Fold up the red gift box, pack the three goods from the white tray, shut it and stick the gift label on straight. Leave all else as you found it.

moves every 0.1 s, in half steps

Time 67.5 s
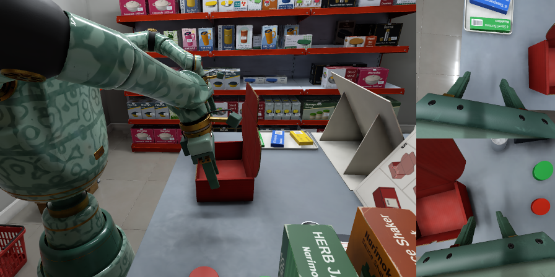C524 R495589374522597500500500400046e446505321 L496592496534594492474501403066e431519548

R449474420502500532500 L472504613503512505500
R449474418500500533500 L472504615503512505500
R452474423500500531500 L470502612503512505500
R469482453501500519500 L470502612503512505500
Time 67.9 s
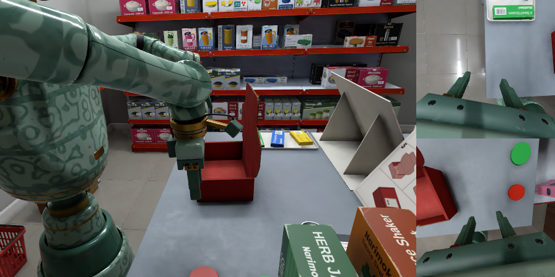C524 R485584358502600500500500400046e437502310 L489593520530595490466501406066e414521557

L471502610503512505500
L473504611503512505500
L473504611503512505500
R498500499 L473502611503512505500
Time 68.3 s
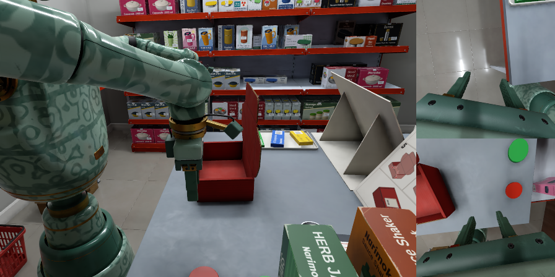C524 R485584357500600500500500400046e436502309 L483593544526596489457501410066e401523560

L471502610503512505500
L470504612503512505500
L471502610503512505500
L471502610503512505500
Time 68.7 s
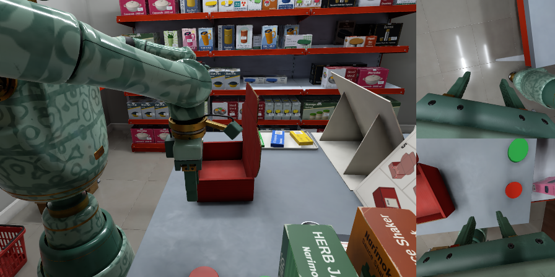C524 R484584357500600500500500400046e436502309 L477594568521597488449500414066e397524561

L473502609503512505500
L473504611503512505500
L475502603503512503500
L483502564
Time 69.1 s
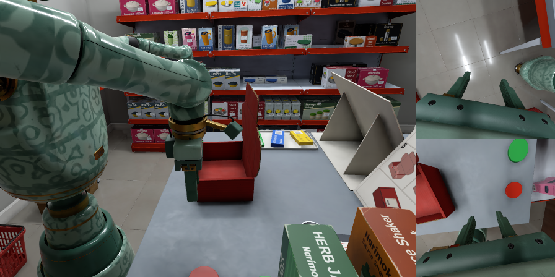C524 R485584357500600500500500400046e436502309 L471594590517598487442500418066e402524560

L494500521502502501500
L499500502
hold
hold
hold
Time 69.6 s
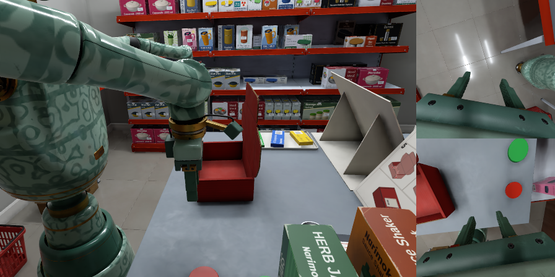C524 R484584357500600500500500400046e436502309 L471595591517598488442500419066e403524560

hold
R499498498
R495498497 L498502499
hold
hold
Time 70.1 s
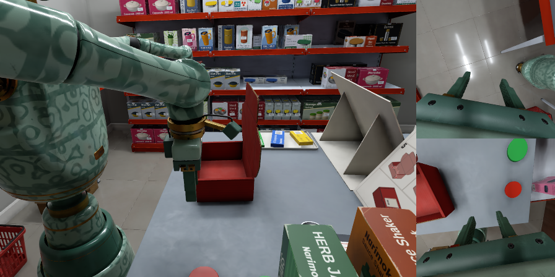C524 R484584357500600500500500400046e435502309 L471595591517598488442500419066e403524560

hold
B500500499
B500502494
B500505484
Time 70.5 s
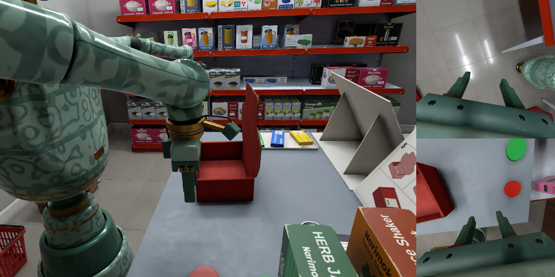C524 R483584356500600500499500400046e435502309 L473595590517598488441500419066e404524560

R500500500 B500509474
B500512463
L500500500 B500515453
B501518445
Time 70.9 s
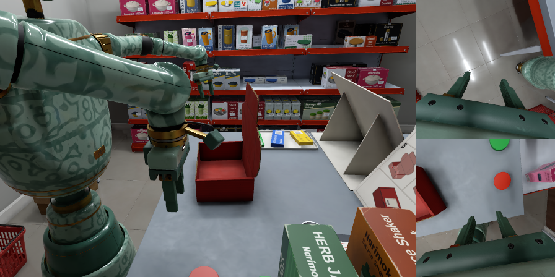C524 R475584348500600500487500401046e423502307 L492595582515598486432500427066e418524560

B501521437
B501523430
B501524425
B501526421
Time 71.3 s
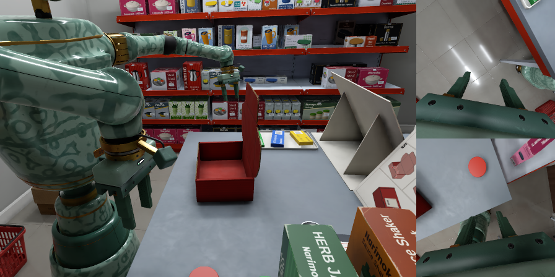C524 R458584338500600500467500406046e400502308 L524595563512598483418500443066e446524557

B501526419
R500498500499500502500 B501526419
B501526420
B501526422
